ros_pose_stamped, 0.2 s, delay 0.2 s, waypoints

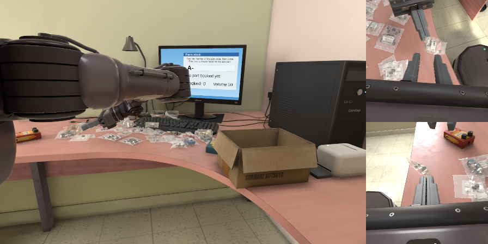R 580 -76 82, -13 92 -38, 99 14 0, 0. L 602 18 143, -24 -73 -64, -95 31 0, 24. Camera -236 -384 321, 96 -10 -26, -10 -99 1
right_pose: {position: {x: 0.5803, y: -0.0761, z: 0.0822}, orientation: {x: -0.546, y: -0.625, z: -0.367, w: 0.420}}
right_gripper: {position: 0.0001}
left_pose: {position: {x: 0.6023, y: 0.0178, z: 0.1428}, orientation: {x: 0.534, y: -0.733, z: 0.248, w: 0.342}}
left_gripper: {position: 0.0241}

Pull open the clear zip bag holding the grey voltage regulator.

right_pose: {position: {x: 0.5800, y: -0.0766, z: 0.0831}, orientation: {x: -0.548, y: -0.624, z: -0.366, w: 0.420}}
right_gripper: {position: 0.0017}
left_pose: {position: {x: 0.6023, y: 0.0178, z: 0.1427}, orientation: {x: 0.534, y: -0.732, z: 0.248, w: 0.343}}
